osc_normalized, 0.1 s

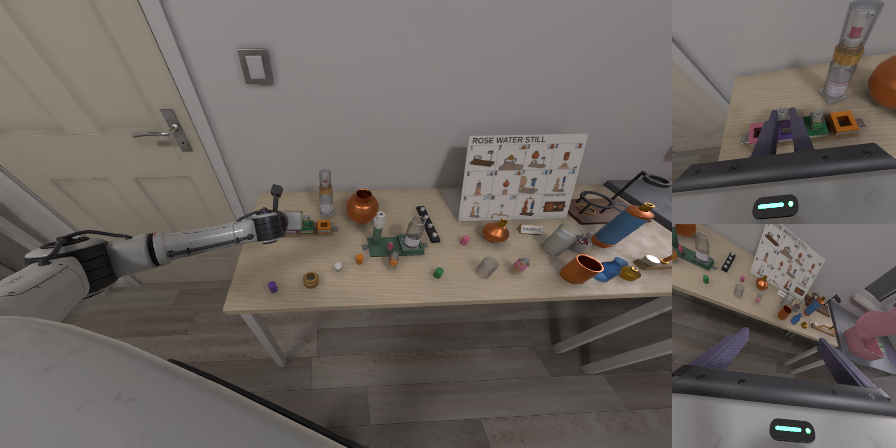R 336 -514 1056, 83 1 -55, 28 -87 41, 128. L 613 366 815, 74 29 -61, 37 -93 0, 21. Base. Head 20 46. Camera 146 27 1341, 66 23 -72, 33 -94 0

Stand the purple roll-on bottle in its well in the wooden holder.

[0.000, 0.000, 0.000, 0.000, 0.000, 0.000, -1.00, 0.001, -0.001, -0.039, 0.000, 0.000, 0.000, 1.00, 0.000, 0.000, 0.000, 0.000, 0.000]
